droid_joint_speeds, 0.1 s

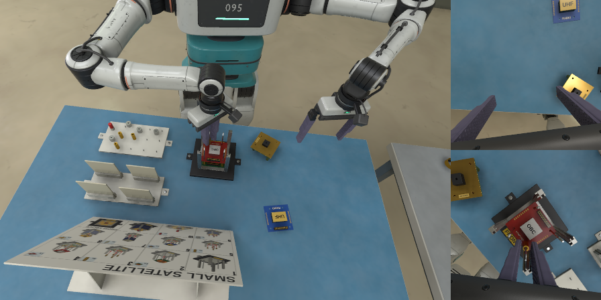R joints 83 29 -85 110 -96 94 47, 399 -84 935, 0 0 -100, 55 -83 0, 20. L joints 109 54 -108 105 100 -85 49, 449 269 988, 0 0 -100, 0 -100 0, 128. Torso joints 388. Base. Camera 834 -138 1603, -50 13 -86, 12 99 8

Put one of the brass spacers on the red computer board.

[0.00, 0.00, 0.00, 0.00, 0.00, 0.00, 0.00, 0.80, 0.00, 0.00, 0.00, 0.00, 0.00, 0.00, 0.00, 0.00, 0.000, 0.000, 0.000, 0.00]
